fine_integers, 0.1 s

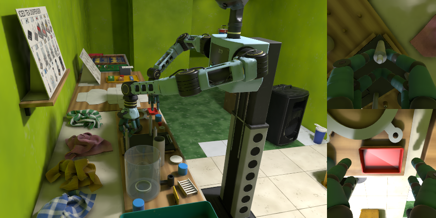R 349 -414 845, 0 1 -100, -1 -100 -1, 101, tips 19 -59 131, 19 59 131, -19 59 131, -19 -59 131. L 555 35 901, 8 10 -99, 76 -65 0, 10, tips 19 11 129, 19 -15 130, -19 -4 127, -19 5 127. Base. Camera 640 1082 1484, -21 -89 -40, -97 23 2
34864,-41397,84480,-31357,154,-1,10114,1857,-5875,13133,1857,5859,13117,-1857,5856,13118,-1857,-5852,13118,55465,3504,90060,-27986,-12864,-1747,969,1925,1096,12934,1857,-1492,13022,-1857,-428,12734,-1857,463,12737,0,0,0

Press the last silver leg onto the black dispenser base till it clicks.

35131,-41408,83610,-31361,156,32,10127,1857,-5896,13128,1857,5858,13166,-1857,5857,13166,-1857,-5853,13167,55440,3606,89220,-28044,-12887,-1512,34,1825,-1604,11234,1857,2708,10022,-1857,2772,10034,-1857,-2837,10037,-9,-20,-2
